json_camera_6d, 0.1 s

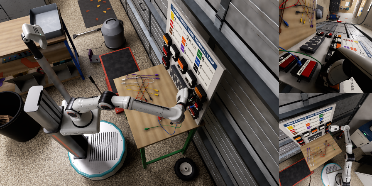R 376 33 1384, 85 -1 53, -33 -79 52, 0, tips 23 53 176, 23 81 178, 10 64 89, -14 61 79, -31 60 73. Base. Camera 1564, -5 -53 -85
{"arm": {"position": [0.376, 0.033, 1.384], "rotation": [-0.410, 0.615, 0.674, -0.333, -0.789, 0.517], "gripper": 0.000, "thumb": [0.023, 0.053, 0.176], "index": [0.023, 0.081, 0.178], "middle": [0.010, 0.064, 0.089], "ring": [-0.014, 0.061, 0.079], "little": [-0.031, 0.060, 0.073]}, "base": [0.000, 0.000, 0.000]}

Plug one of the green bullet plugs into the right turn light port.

{"arm": {"position": [0.377, 0.033, 1.384], "rotation": [-0.408, 0.615, 0.675, -0.332, -0.789, 0.517], "gripper": 0.000, "thumb": [0.024, 0.073, 0.169], "index": [0.026, 0.061, 0.170], "middle": [0.010, 0.064, 0.089], "ring": [-0.015, 0.061, 0.080], "little": [-0.030, 0.059, 0.073]}, "base": [0.000, 0.000, 0.000]}
